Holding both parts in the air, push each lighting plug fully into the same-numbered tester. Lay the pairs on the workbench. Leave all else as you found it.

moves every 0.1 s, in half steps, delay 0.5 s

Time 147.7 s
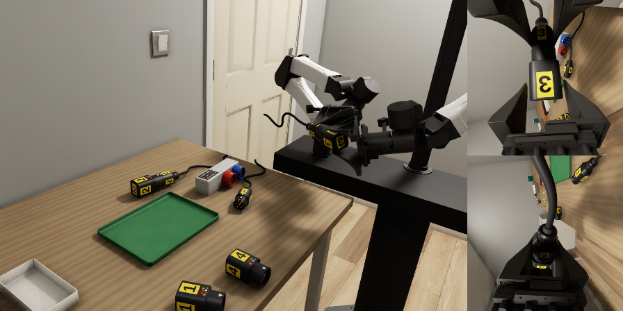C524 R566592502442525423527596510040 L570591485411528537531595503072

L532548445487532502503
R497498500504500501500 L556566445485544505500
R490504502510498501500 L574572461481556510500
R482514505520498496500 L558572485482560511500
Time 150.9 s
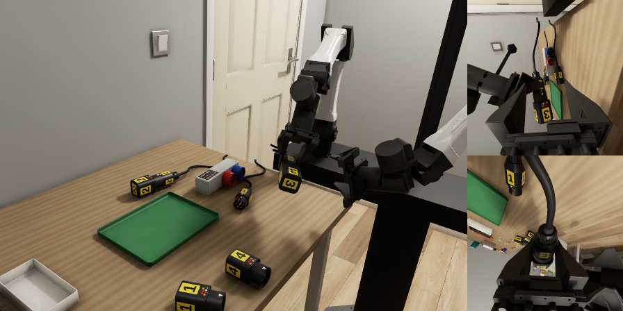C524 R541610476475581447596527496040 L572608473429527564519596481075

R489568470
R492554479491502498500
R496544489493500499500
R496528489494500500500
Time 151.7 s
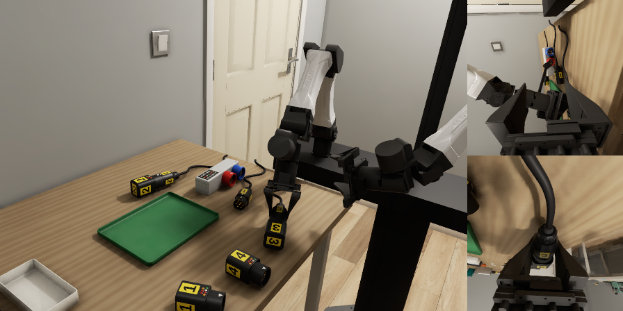C524 R536640458485586451598508485040 L572608473429527564519596481075

hold
hold
R501502496
hold
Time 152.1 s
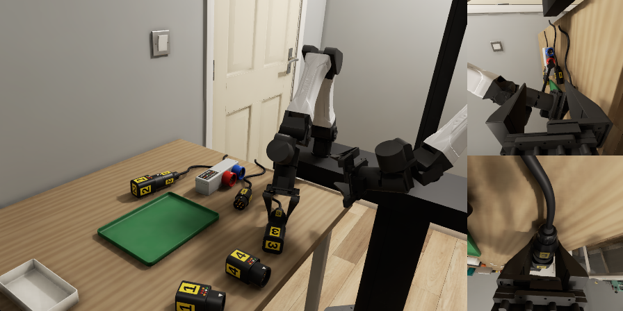C524 R536643457485585450599508485040 L572608473429527564519596481075

R502486507502498501500 L497506492501504498500
R500462524509494502517 L487510473501504496500
R491430516508488509500 L471512454502506494500
R476400495501482517500 L460512439502504494500
R453396451492476527500 L462512440501504496500
R426406406481470537500 L468510451503502497500
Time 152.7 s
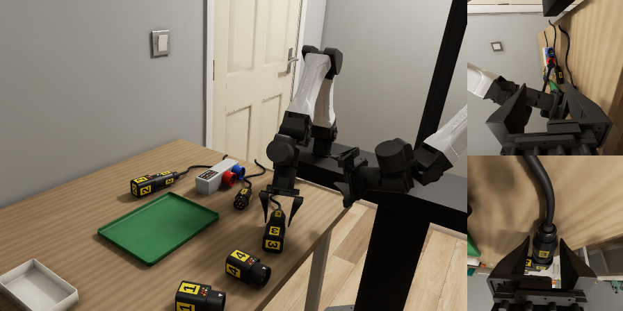C524 R535643457485585450599508485058 L572608473429527564519596481075

R409422373476466546500 L482508469
R401440358475466550500 L493506483
R398444352472464553500
R396442351471466557500 L504504501501504498500
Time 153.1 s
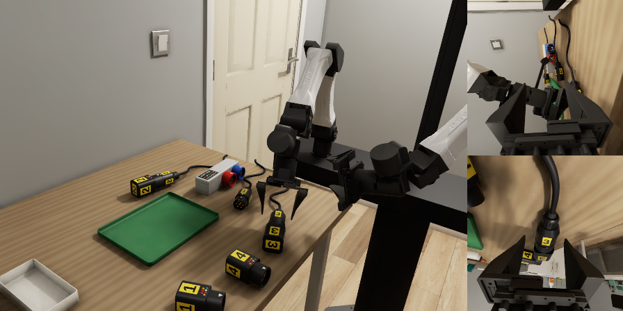C524 R534635457484584449599511488075 L567608467428527564518596480075

R395442350470466562500
R397440347468466567500
R396442345468466573500
R396442345464468580500
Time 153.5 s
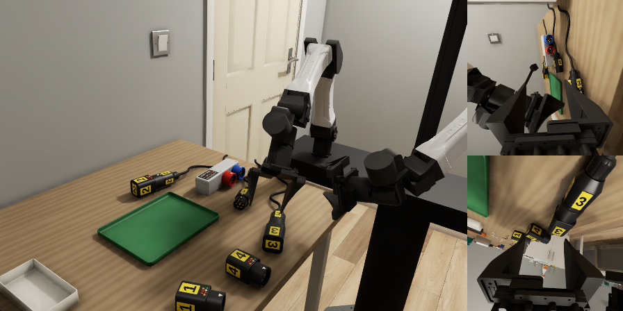C524 R525623444479577440597525497075 L563609461428527564518596481075

R399446354463470585500
R406456367465474586500
R423468390467478580500
R442482417473484567500
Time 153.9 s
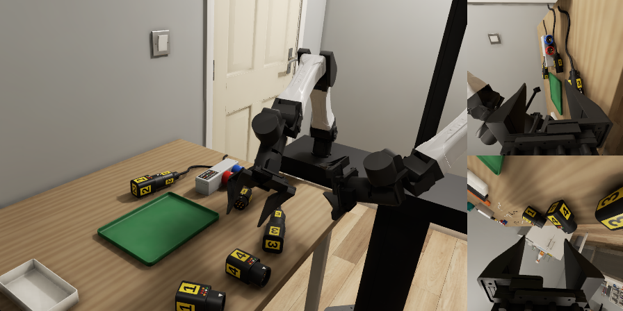C524 R509616421471560426586551507075 L562609460428527564519596481075

R462500449482490548500
R480520472489494528500
R489524488495496514500
R495518493
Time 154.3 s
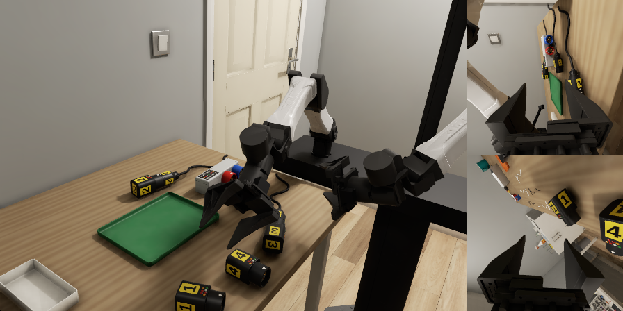C524 R494612400464537414562578507075 L562609460428527565519596481075

hold
hold
R498494496
R495498493492502501500
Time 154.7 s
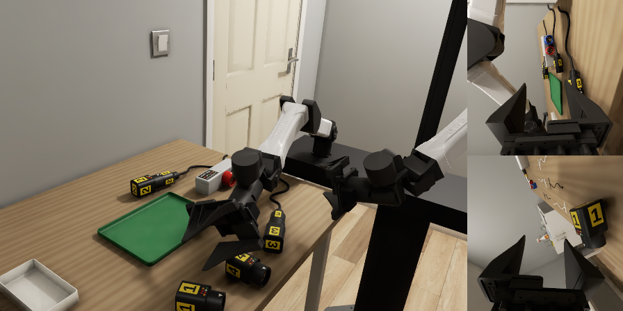C524 R487614390462520409541591503075 L562609460428527565519596481075

R491504489487504499500
R489520488490504496500
R491536489494504495500
R491538492
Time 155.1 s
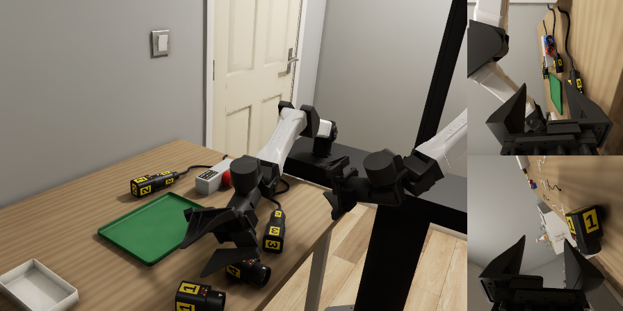C524 R486617390462519409539592503075 L562609460428527565519596481075

R494536495501502496500
R496540499505502494500
R499550504511502491500
R499560510515504489500
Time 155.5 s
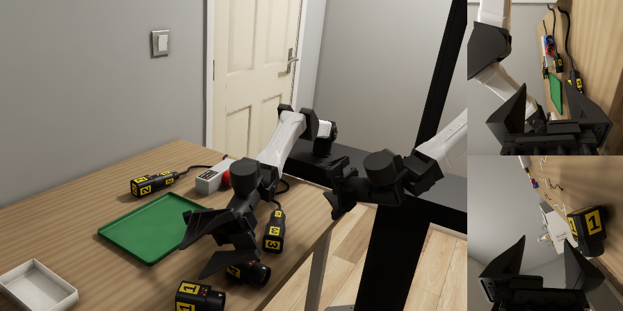C524 R486617389462517409539592501075 L562609460428527565519596481075

R498564517516506488500
R496556520515504489500
R493544523512504492500
R493538529511502494500
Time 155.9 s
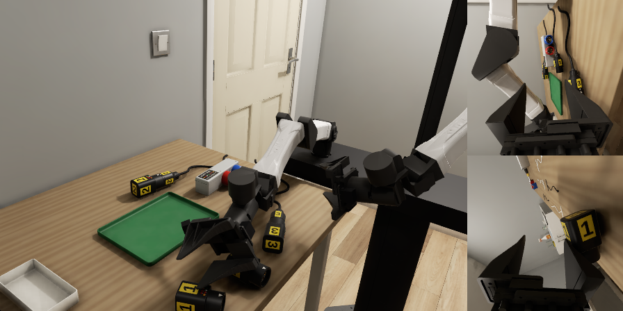C524 R485621387462515409540592499075 L562609460428527565519596481075

R491536535512502495500
R490532545512500495500
R488528553510500495500
R487526573
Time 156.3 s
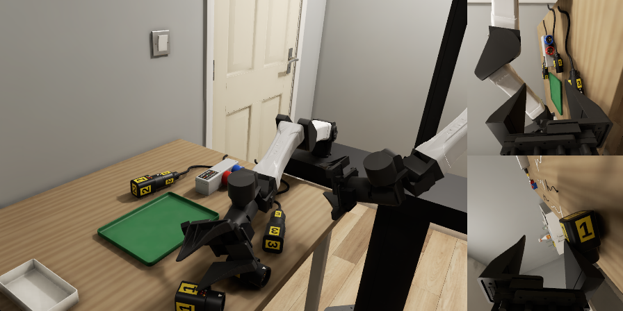C524 R484622387461515409540592498075 L562609460428527565519596481075

R487524594507498495500
R494520617
R502520635
R520520645
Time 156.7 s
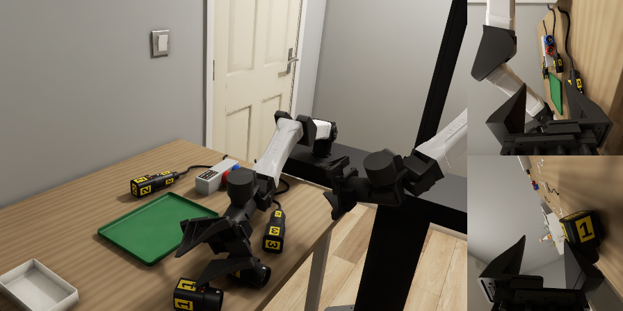C524 R483622390461514409539592497075 L562609460428527565519596481075

R538522648508496494500
R553526634509496492500
R562532618511496491500
R560540589512496489500
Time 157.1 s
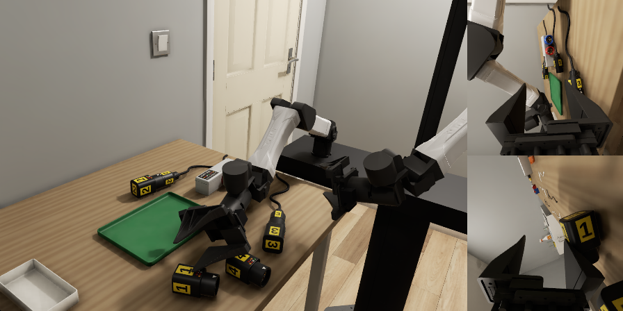C524 R481622402461515409539592498075 L562609460428527565519596481075

R551538566
R532502536507498492500
R515462513501498498500
R504456501
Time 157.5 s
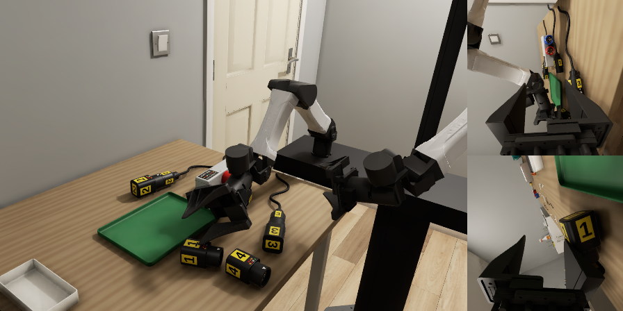C524 R484622424461516409539592499075 L562609460428527565519596481075

R500460497499498502500
hold
hold
R499504507504512480500 L484510497501496496500
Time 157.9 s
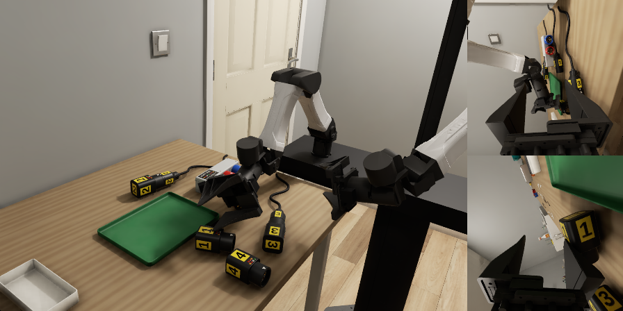C524 R491622435462516409539592500075 L562609460428527565519596481075

R497506516503528460500 L464514493502492494500
R502516523498552435500 L448518487502490494500
R510534525494570415500 L442518484502488494500
R521554524492582403500 L448516487
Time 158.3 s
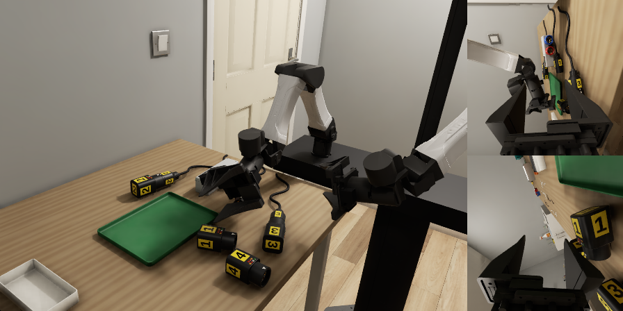C524 R491616436461515409539592499075 L562609460428527565519596481075

R527562526492590397500 L461512490501492496500
R529562531490594399500 L476510495
R531562535489598400500
R532560539487600406500
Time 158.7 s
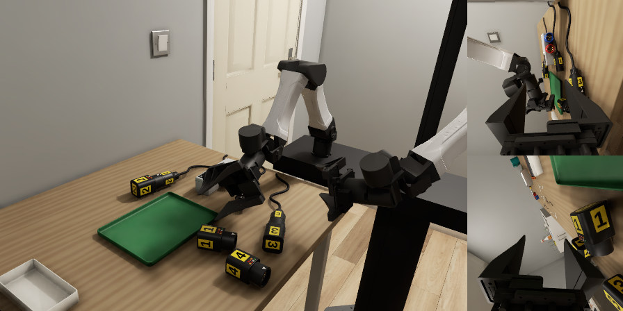C524 R491615436458519411547588496075 L559610460428526564518596481075

R533558542485604410500
R534560546486608416500
R533556547485610420500
R533552550485614426500
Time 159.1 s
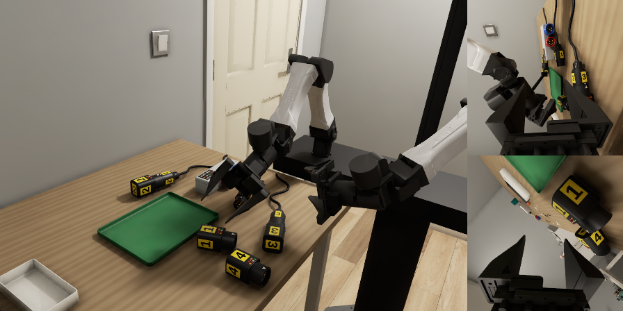C524 R495617434442534426573561471075 L552610458425526561519597482075

R535548552485614429500
R535542549487614433500
R534538546487608436500
R532534536487596441500
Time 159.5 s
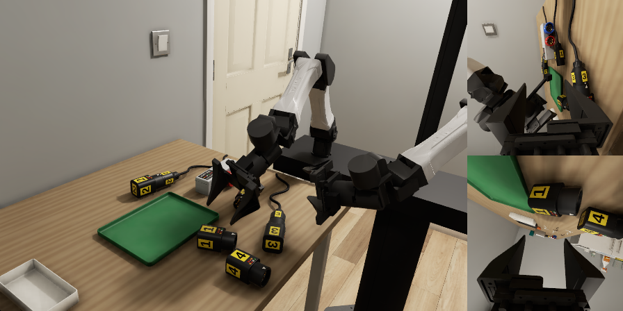C524 R497620434434550444574530439075 L552611458425526561519596482075

R529532531489580448500
R523534523491562458500
R518536513491544468500
R513540509
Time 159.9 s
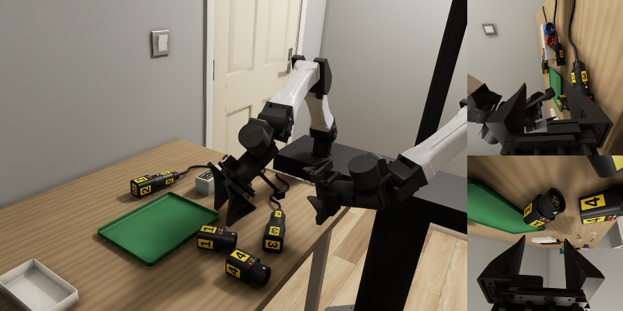C524 R499623436433569472536497407075 L552611458425526561519596482075

R509538505496514489500
R506528500
hold
hold
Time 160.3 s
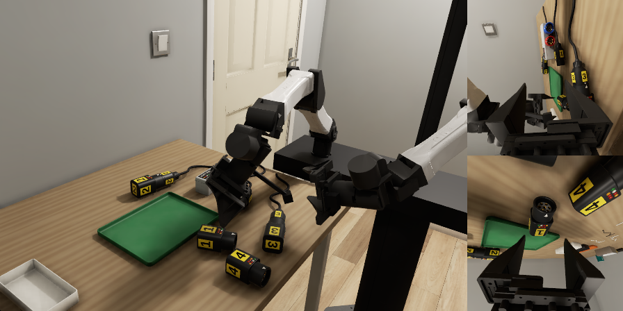C524 R500626436443581488496483402075 L552611458425526561519596482075

hold
R482510487493502505500
R471524485492502509500
R466542481491502508500
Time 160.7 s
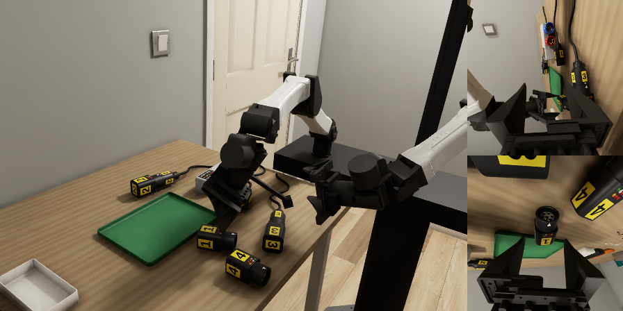C524 R501631438449586494484483403075 L552611458425526561519596482075

R469556481493500505500
R475554483
R482544487497498500500
R489528491
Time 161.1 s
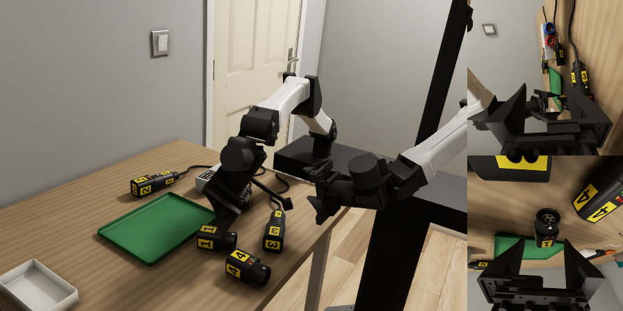C524 R501632438448585493484483403075 L552611458425526561519596482075

hold
hold
R498504493497498500460
R500504494499498502460
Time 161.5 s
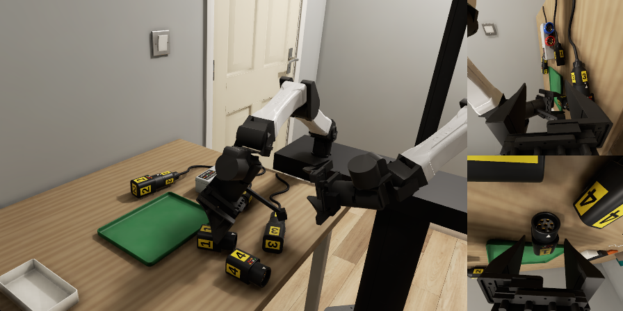C524 R498639437447584492483480403075 L552611458425526561519596482075

R500504494500498500460
R500504497500498500460
R500504497500498500490
R500504500500498500490
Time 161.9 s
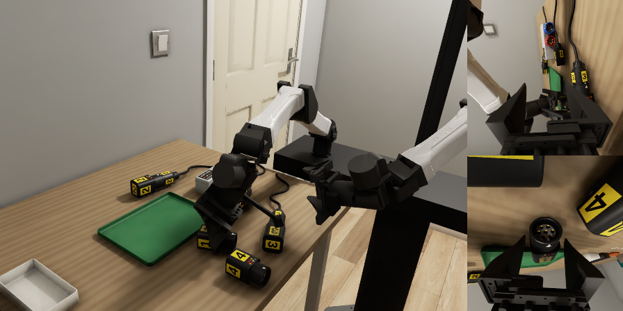C524 R496642436447584492483480403075 L552611458425526561519596482075

R501504498500498500490
hold
hold
hold
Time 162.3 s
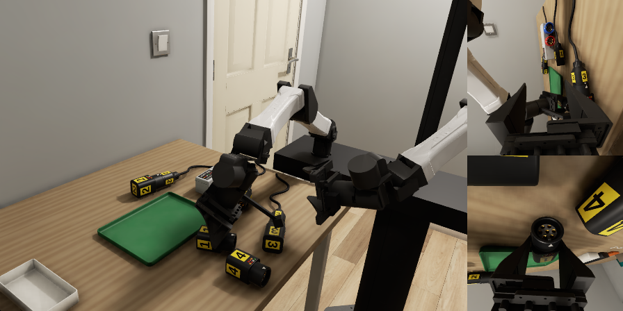C524 R496642435446584491484479404054 L552611458425526561519596482075

R500504500
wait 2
R512480508504498495500 L511520518504510495500
R523456520509492492500 L519536536507522492500
R531422540513474485500 L521556558509532489500
R537398564517448478500 L515566568509536489500
R536394593518418470500 L485544548504520493500
R534408620518394468500 L456514517497500497500
R537424634512380468500 L443484493492486503500
R543432633501372472500 L441472480491482508500
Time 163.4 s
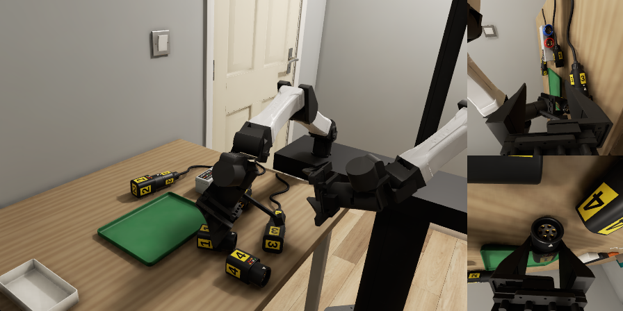C524 R497641436447584491484480403054 L552612459426526562519596482075

R553436615485368481500 L453478481493482505500
R562438596470368492500 L468486485496486502500
R586448572455372500500
R604456548442378505500 L491502495500494497500
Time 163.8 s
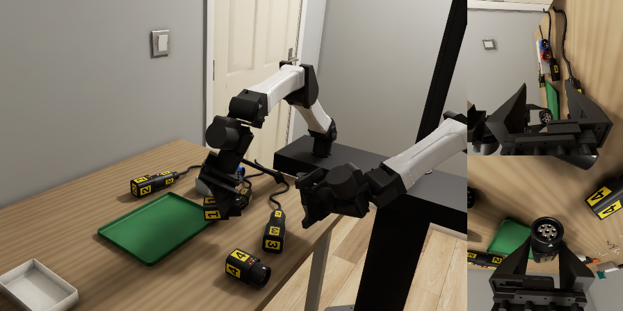C524 R499624449461590484511487401054 L549618467435527571519596481075

R625470530434386509500 L494506498
R642482520430396510500
R650494517429408512500
R647502511433422510500
